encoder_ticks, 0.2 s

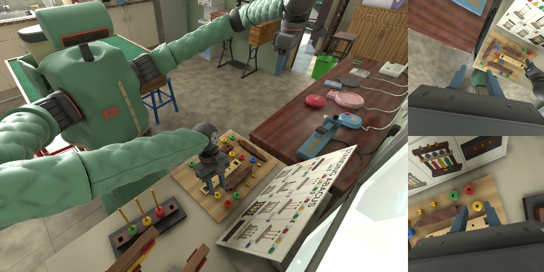R joints 117 29 -116 118 -96 75 107, 707 -37 66, 35 -12 -93, -32 -95 0, 37. L joints 124 54 -95 99 113 -108 48, 716 331 364, 0 0 -100, 0 -100 0, 44. Torso joints 450. Camera 876 -355 675, -41 58 -70, 81 58 0
3382,2375,734,3390,950,2896,3266,37,3453,2657,964,3173,3334,822,2594,44,450

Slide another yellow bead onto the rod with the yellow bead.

3373,2372,729,3392,939,2893,3273,41,3453,2657,964,3173,3334,822,2594,44,450
